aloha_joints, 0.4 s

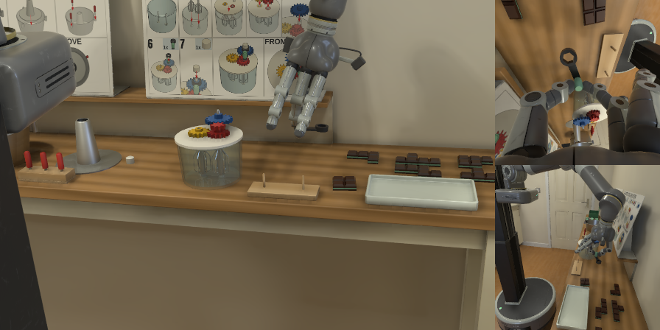R joints 22 74 -35 59 -109 -87 -22, 595 -377 132, -6 26 -96, -97 20 12, 9, tips 0 -16 175, 30 108 170, 0 17 177, -30 95 176. Torso joints 995. Camera -629 -432 523, 92 13 -38, 12 -99 -5
[0.386, 1.283, -0.616, 1.031, -1.904, -1.510, -0.385, 0.06, 0.000, -0.016, 0.175, 0.030, 0.108, 0.170, 0.000, 0.017, 0.177, -0.030, 0.095, 0.176, 0.995]

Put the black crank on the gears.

[0.293, 1.233, -0.620, 1.095, -1.996, -1.557, -0.703, 0.00, 0.000, 0.009, 0.162, 0.030, 0.108, 0.170, 0.000, -0.023, 0.154, -0.030, 0.095, 0.175, 0.995]
